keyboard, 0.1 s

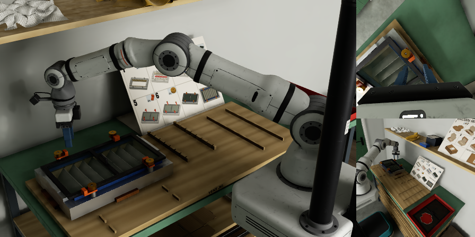R -355 758 1265, 0 100 0, -9 0 100, 40. Camera 886, -1 48 88, 100 1 0

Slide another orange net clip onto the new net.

> a4 f6 s3 q9
